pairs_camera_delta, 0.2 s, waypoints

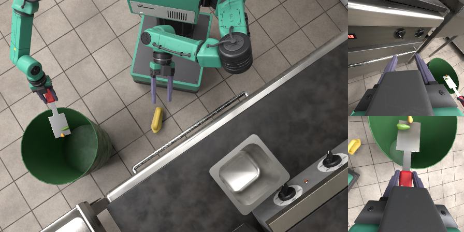R -552 -73 1315, -2 50 86, -93 30 -19, 35. L -46 -63 1084, -4 92 40, -90 14 -40, 50. Camera 1817, 0 -14 -99

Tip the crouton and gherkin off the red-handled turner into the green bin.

R: position x=+3 y=+5 z=-11 rotation rx=+6.5 ry=-8.7 rz=-1.4 grip=-10 | L: position x=+6 y=-1 z=-3 rotation rx=-1.4 ry=+1.3 rz=+1.3
